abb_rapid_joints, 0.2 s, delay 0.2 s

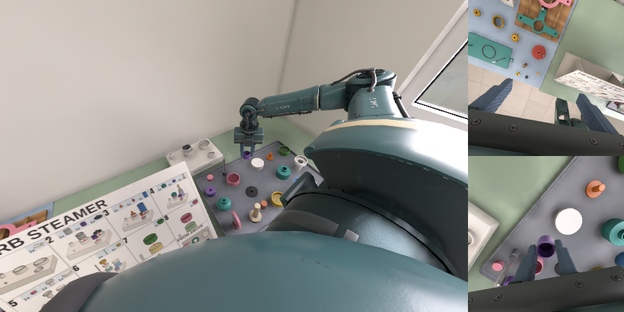R joints 92 77 -113 102 -94 69 -109, 401 -422 104, 0 0 -100, -71 -71 0, 31. L joints -25 130 36 88 126 -95 21, 438 367 435, 0 0 -100, 0 -100 0, 110. Torso joints 448. Base. Head -43 46. Camera 88 -55 577, 51 -48 -72, -68 -73 0
T_ROB_R: MoveAbsJ [92.3,76.6,-113.1,101.9,-94.0,69.3,-109.2], vmax, fine, tool0;
T_ROB_R: g_MoveTo 30.7;
T_ROB_L: MoveAbsJ [-25.1,130.2,36.2,88.2,125.6,-94.8,21.0], vmax, fine, tool0;
T_ROB_L: g_MoveTo 110.0;
Set_torso [448.1];
Set_base [0.0,0.0,0.0];
Set_head [-42.9,45.7];

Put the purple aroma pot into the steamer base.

T_ROB_R: MoveAbsJ [91.4,57.6,-112.5,85.1,-87.5,68.5,-108.2], vmax, fine, tool0;
T_ROB_R: g_MoveTo 22.8;
T_ROB_L: MoveAbsJ [-25.1,130.2,36.2,88.0,125.7,-94.9,20.9], vmax, fine, tool0;
Set_torso [447.0];
Set_base [-0.1,0.0,0.0];
